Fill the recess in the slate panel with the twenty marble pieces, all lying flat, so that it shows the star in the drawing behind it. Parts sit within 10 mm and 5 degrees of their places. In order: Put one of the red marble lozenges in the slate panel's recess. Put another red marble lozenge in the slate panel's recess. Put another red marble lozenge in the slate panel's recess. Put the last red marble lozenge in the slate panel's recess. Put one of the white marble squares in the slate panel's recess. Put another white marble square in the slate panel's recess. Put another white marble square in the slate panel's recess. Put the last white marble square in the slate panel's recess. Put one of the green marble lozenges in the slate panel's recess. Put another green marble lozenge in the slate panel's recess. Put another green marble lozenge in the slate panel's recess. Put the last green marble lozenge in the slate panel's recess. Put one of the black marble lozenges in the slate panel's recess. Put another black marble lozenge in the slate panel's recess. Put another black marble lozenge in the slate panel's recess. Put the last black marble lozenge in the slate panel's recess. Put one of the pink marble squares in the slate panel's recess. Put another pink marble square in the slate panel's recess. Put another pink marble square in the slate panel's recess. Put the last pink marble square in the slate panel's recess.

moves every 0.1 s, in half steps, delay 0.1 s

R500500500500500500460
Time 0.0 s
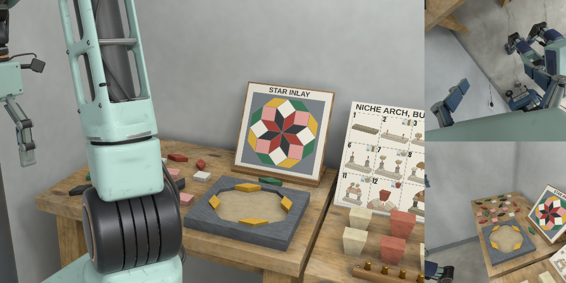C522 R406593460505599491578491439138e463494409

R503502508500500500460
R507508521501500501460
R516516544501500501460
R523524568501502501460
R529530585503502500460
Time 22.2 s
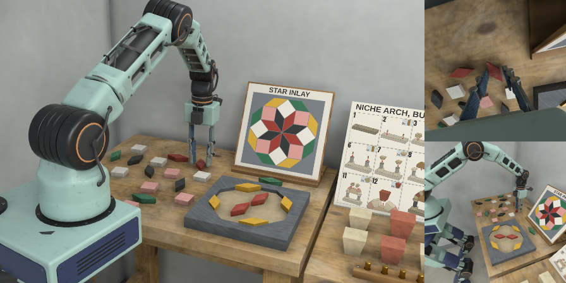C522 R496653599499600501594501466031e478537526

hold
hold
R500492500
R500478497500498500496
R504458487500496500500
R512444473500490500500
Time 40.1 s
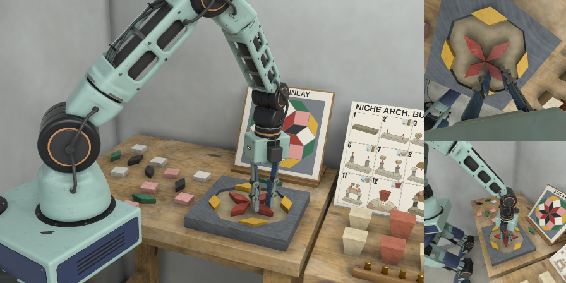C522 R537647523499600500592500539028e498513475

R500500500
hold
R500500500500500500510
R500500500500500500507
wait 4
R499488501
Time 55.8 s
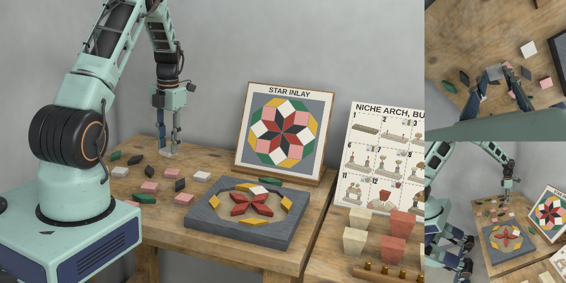C522 R474638587499600501577501436040e464516516

R563500416499520501500
R563498419497520500500
R563500419499520499500
R564500414499520499500
R565500413497520500500
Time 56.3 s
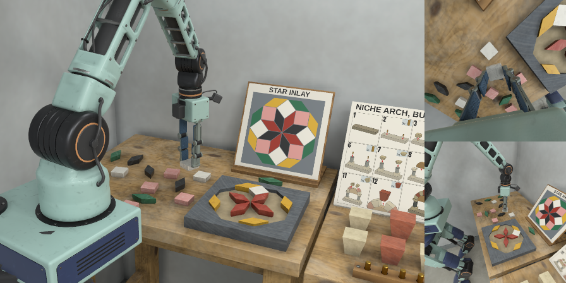C522 R492638564500600501563501422040e469508503

R563502419499520501500
R564506417500520500500
R561508420499520499500
R552510430499520499500e524496470
R545512443499520499500e522500477
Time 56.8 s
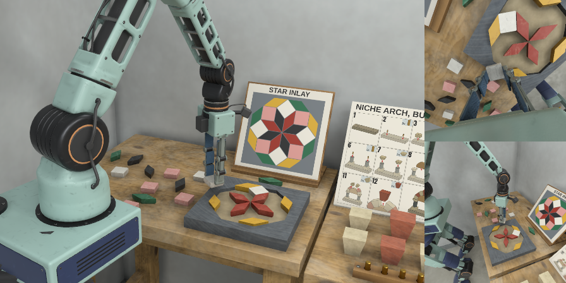C522 R509640542500600501547501412040e475504493

R531508460500516500500e513500487
R517504477500510500500
R508502489
hold
hold
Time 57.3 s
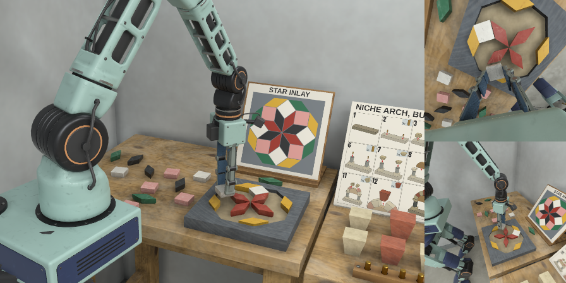C522 R514641536500600501539501408040e477504491

R499500501
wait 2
R500502500
R500506500
R500510500
R500512500
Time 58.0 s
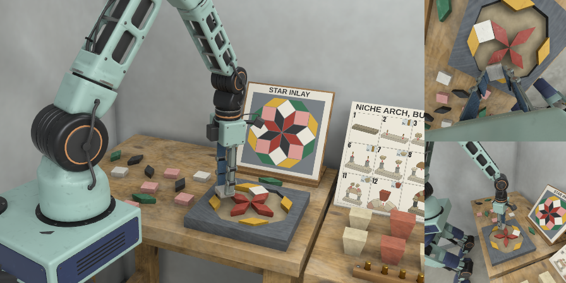C522 R514642536500600500539500408040e477505491

R500512500
R500510500
R500510500
R500510500
R500510500
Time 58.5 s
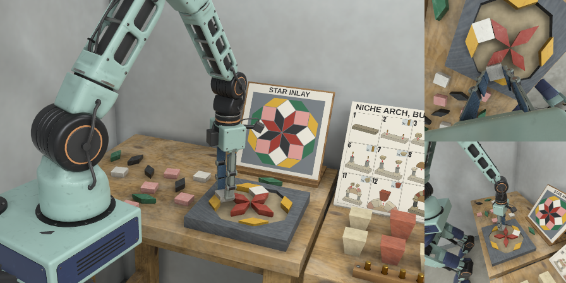C522 R514645536500600500539500408040e479507493

R500510500
R501508499
hold
hold
hold
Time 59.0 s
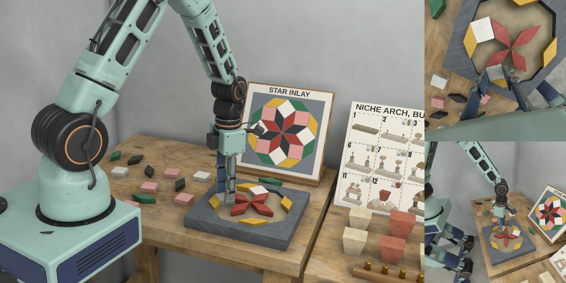C522 R514647536500600500539500408040e479507494

R500500500500500500510
R500500500500500500507
hold
hold
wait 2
R499486501
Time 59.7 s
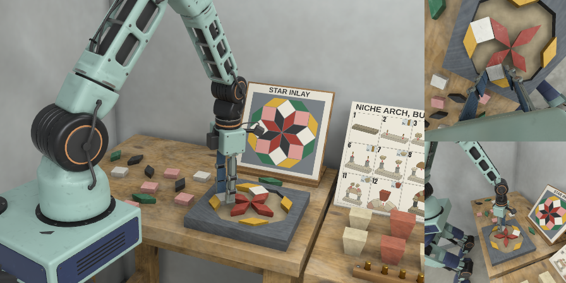C522 R514647536500600500539500408048e479507494

R493470504500498500500
R468460519500492500500
R441458535499484501508
R420468548500476500500
R412484553500470500500
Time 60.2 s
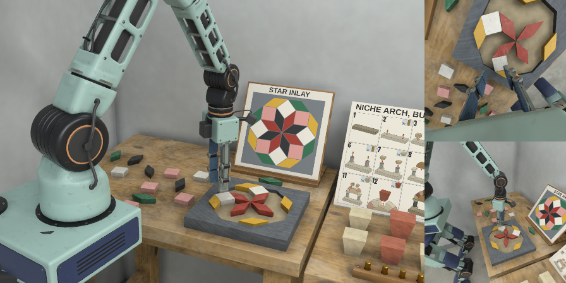C522 R505638542500600500547500412052e471502492

R407496558500468500500
R404500558500468500500
R406500556499470501500
R404500558499470501500
R403500559501468501500
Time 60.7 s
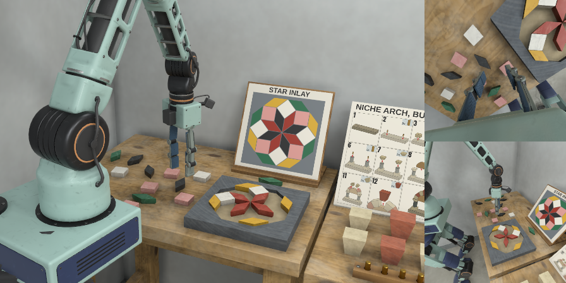C522 R479637557500600499571500430056e462503499

R406500556501468501500
R406502556501468501500
R406508559501470501500
R407516558500470500500
R412524553500468500500
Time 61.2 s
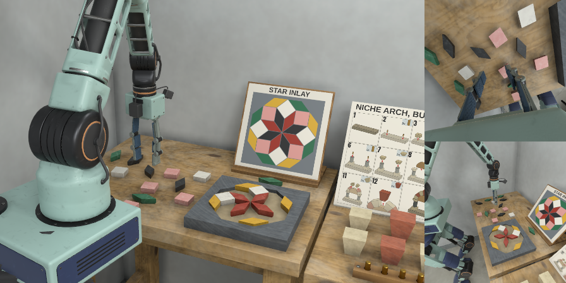C522 R452638573500600500589500454056e455509510

R424528546501468501500
R440530536501470501500e492532537
R461524523503478500500
R478514514501486501500
R490506507501492501500
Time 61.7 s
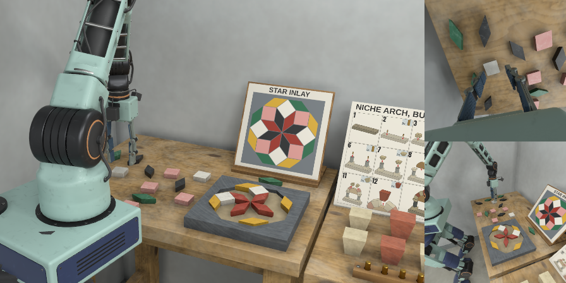C522 R435645583500600500598500478056e451516520

hold
hold
hold
R500512500
R497522500
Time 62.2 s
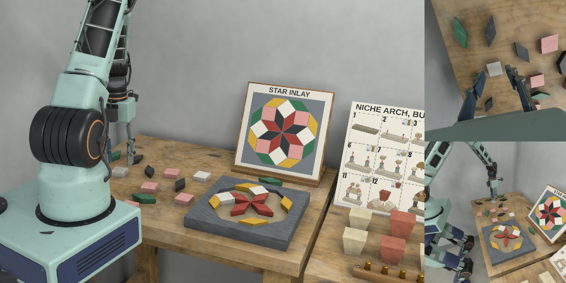C522 R435646583499600500598501480056e451517520

R499526501
R500522500
R500516500
R500510500500500500482
hold
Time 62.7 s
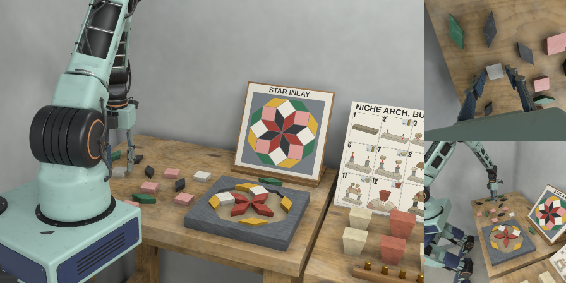C522 R435652583499600500598501480056e451520523

R500504500
hold
hold
hold
R500502500500500500496
hold
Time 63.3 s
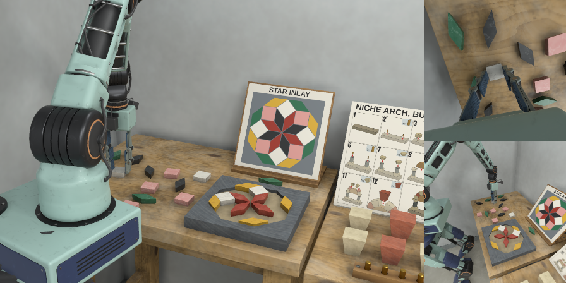C522 R435652583499600500598501480041e451520523

hold
R500492500
R501480499
R508458491500498500500
R521444481500496500500
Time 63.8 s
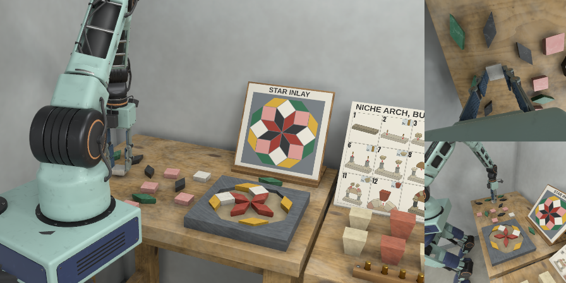C522 R435648583499600500598501481040e451517520

R545446466500492500500
R563456450499486501500
R573474440499486501500
R578490437499486499500
R578498437499486499500
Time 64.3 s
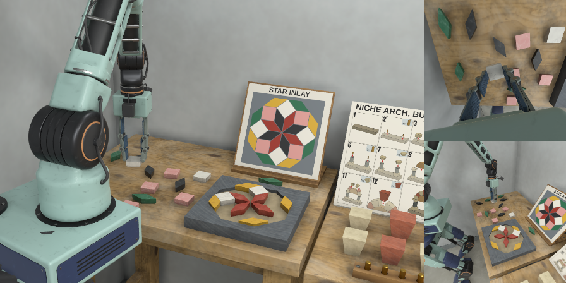C522 R452638569499600501600501492040e459506505

R580500438497486500500
R581500437497486500500
R580500435500486500500
R578500437501484499500
R578500437499484499500e532492456
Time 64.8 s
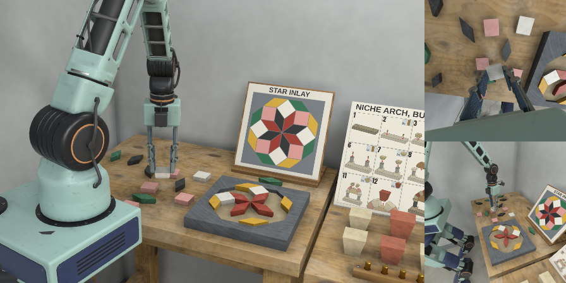C522 R475638552499600501600501506040e468501493

R580500435497486500500
R581500434499486499500
R580500435499486499500
R578500437499486499500
R578502437499486499500
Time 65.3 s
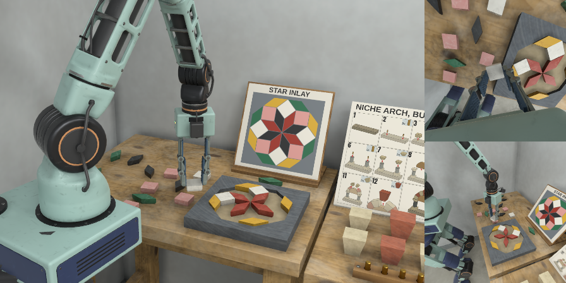C522 R497638534499600500598501520040e476500481

R580502435500486500500
R578506437500486500500
R577508438499486499500
R569510447499484499500
R556510457499486499500
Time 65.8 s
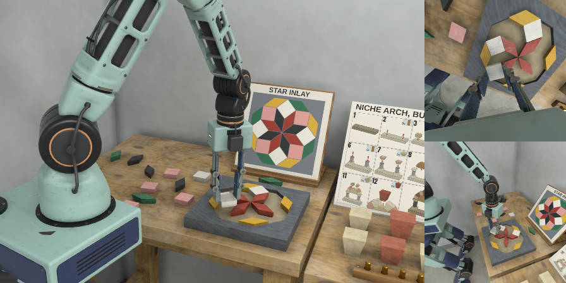C522 R518640517499600500594501534040e484502471

R536508471499490499500
R520504483500494497500
R508502491
hold
hold
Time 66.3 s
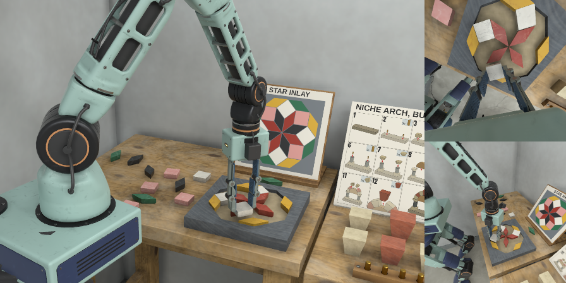C522 R523641513500600500592500539040e487503469

hold
R500500500
R500504500
R499508501
R499510501500498500500
R500512500
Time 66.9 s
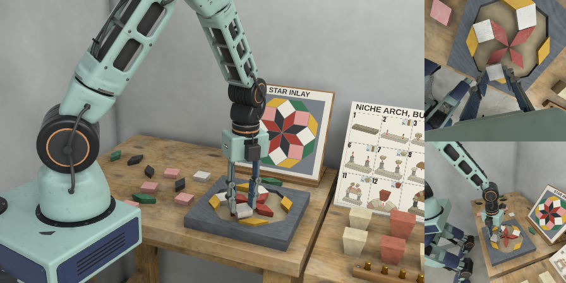C522 R523643513500600500592500539040e488504470

R500510500
R500510500
R500510500
R500512500
R500510500
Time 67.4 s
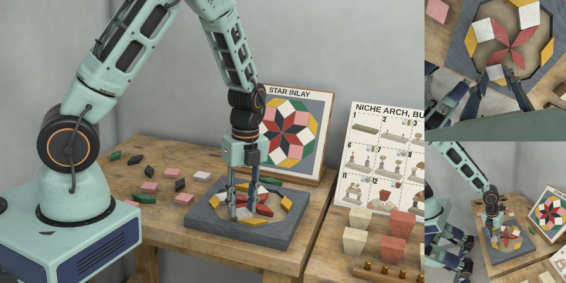C522 R523646513500600500592500539040e489505471

R500508500
hold
hold
R500500500500500500510
R500500500500500500507
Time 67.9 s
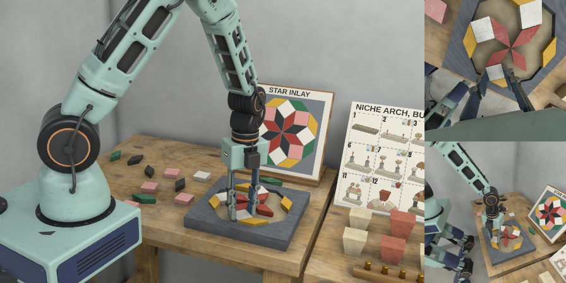C522 R523647513500600500592500539041e490506472

hold
hold
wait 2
R499488501
R497474506500502500500
R488462527500508500500
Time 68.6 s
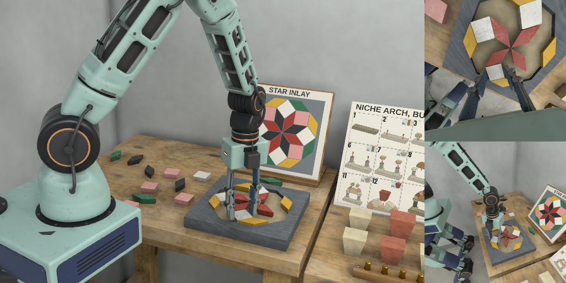C522 R523645513500600500592500539048e488505471

R478458554500516500508
R471468575499522501500
R467482588500528503500
R464494591501530501500
R463498592500530500500e498514551
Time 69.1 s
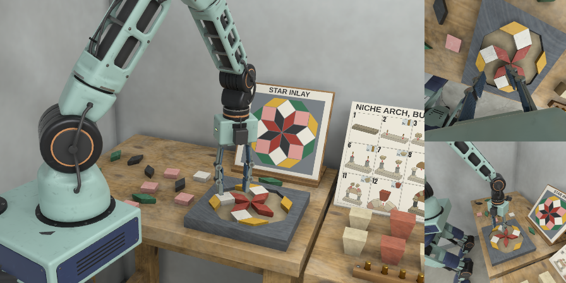C522 R516637531499600500598501521056e483504480

R461500594500528500500
R463502595500528500500
R463506592501530499500
R464510591503530500500
R464518591503530500500
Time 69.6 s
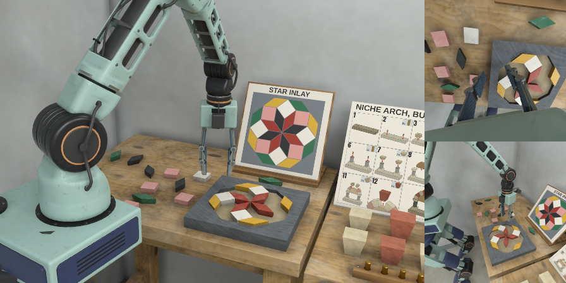C522 R505638557499600500600501492056e481510497

R467524585500528500500
R471528572500528500500
R477528558503528500500
R485520538503520500500
R490512521501512499500
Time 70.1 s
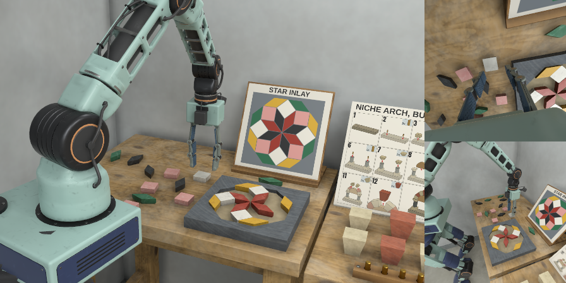C522 R498645577499600500594501466056e479520511

R497506509501506499500
hold
hold
R500500500
R500502500
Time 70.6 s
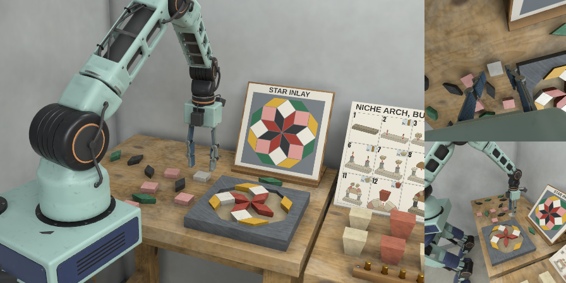C522 R497646579499600500593501462056e478520512

R500512500
R500522500
R500526500500502500500
R500522500
R500516500
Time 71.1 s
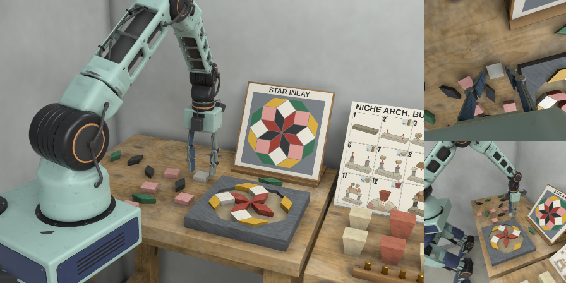C522 R497651578499600500592501462056e479523514

R500510500500500500482
R500504500
R500502500
hold
hold
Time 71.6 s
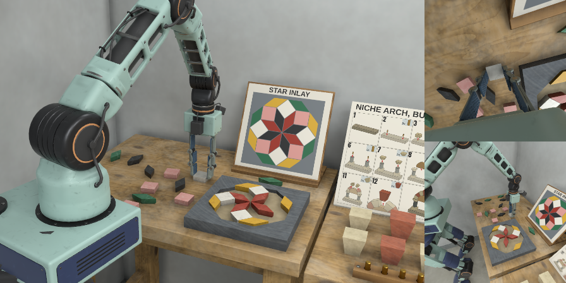C522 R497652578499600500592501462041e479523515

R500490500
R501476499500500500496
R511456489500504500500
R522444474500510500500
R540446453500518500500
R559456434500526500500
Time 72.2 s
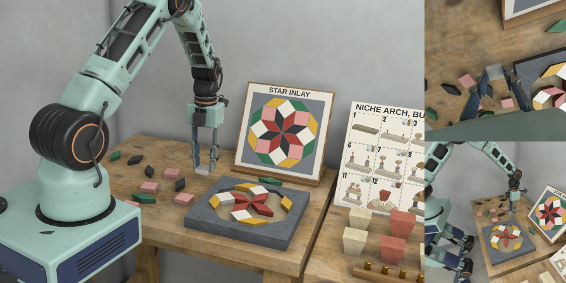C522 R501642575500600501590501457040e478516507

R570476423499530501500
R574492416499530501500
R574500416500530500500
R574500419500530500500
R573500417497530500500
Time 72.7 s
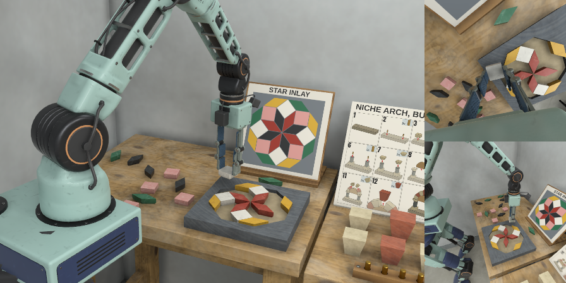C522 R520638553499600501574501433040e483510495

R574502416497530500500e525498463
R571506419499530499500e528502463
R571508421499530499500e527504470
R560510433500528500500
R550512446500528500500
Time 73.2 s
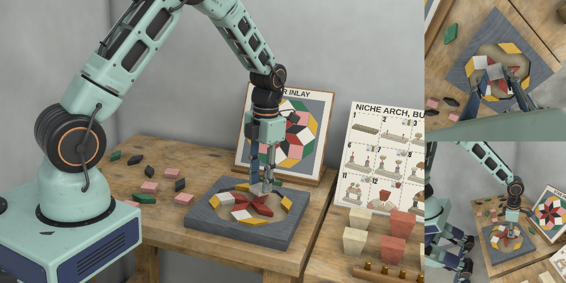C522 R540639530499600500552500415040e491511486

R534510463499522499500
R520506477499514499500
R510502490
hold
hold
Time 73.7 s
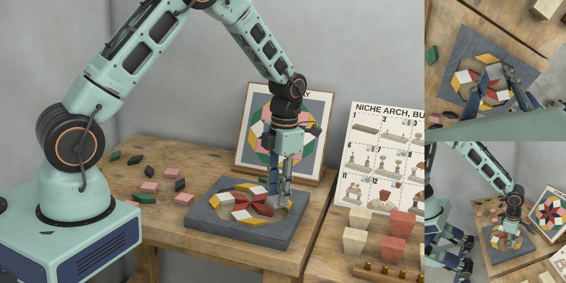C522 R547641523499600500540500408040e493512485

R499500501500502500500
hold
hold
hold
R500504497
R500508497
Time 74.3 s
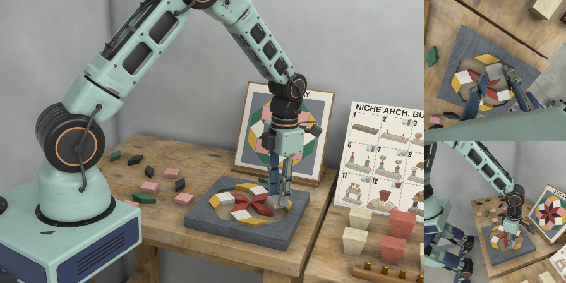C522 R547641523499600500539500408040e493513485

R500510497
R500510500
R500510500
R500510500
R500512500
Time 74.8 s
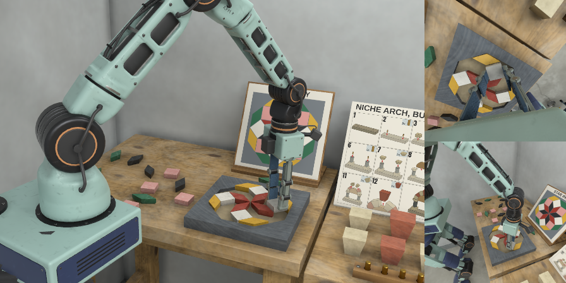C522 R547644523499600500539500408040e494514486

R500512500
R500510500
R500508500
R500504500
hold
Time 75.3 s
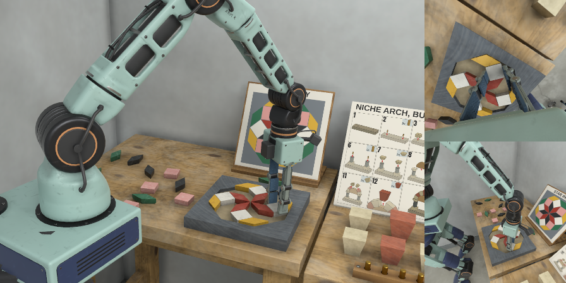C522 R547647523499600500539500408040e495515486

hold
R500500500501500499510
R500500500500500500507
hold
hold
hold
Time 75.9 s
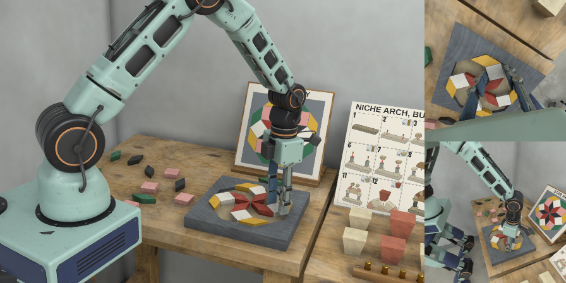C522 R547647523499600500539500408048e495515486

hold
R499486501
R493472504501498499500
R472460520500492500500
R447456540500486500495
R429468556500482500500
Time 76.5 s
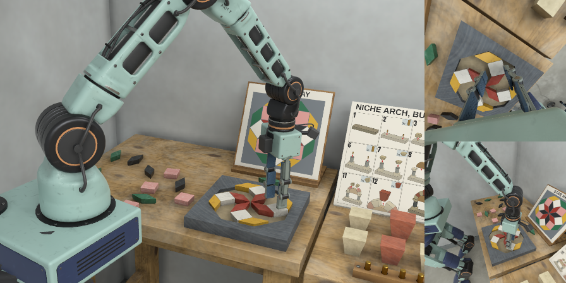C522 R542641526500600500543501410048e489510486

R416484563500476500500
R416496566499474501500
R413498569499474501500
R412500567500476500500
R413500566500476500500
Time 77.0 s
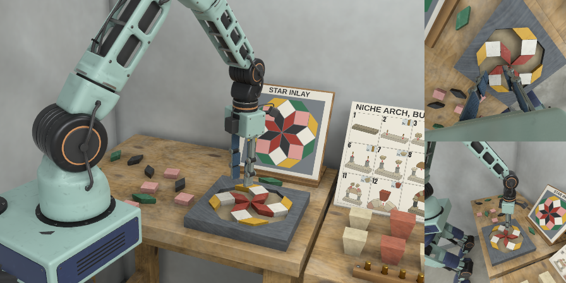C522 R519637544500600500562500422043e479507493

R414500567501474501500
R413500569501474501500
R413500566500476500500
R412500567500474500500
R413500566501474501500
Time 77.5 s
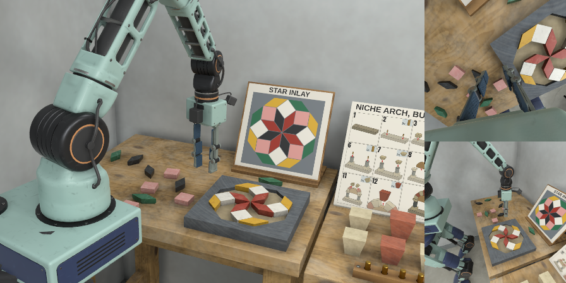C522 R495637562500600500579500439043e471508502

R413500569501476501500
R410500569500476500500
R413500569500474500500
R414500565501474501500e482524538
R412500567501474501500
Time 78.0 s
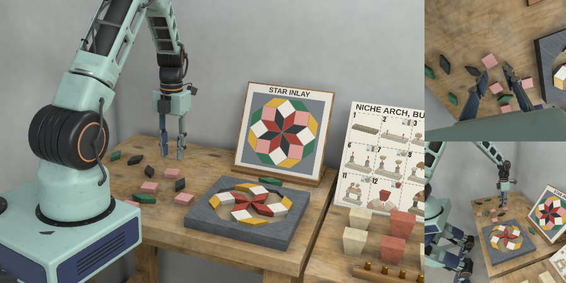C522 R470637581500600500592500460043e464513513

R413500569501476501500
R410500569500474500500
R413502566500474500500
R413506566501474501500
R416516566503474500500
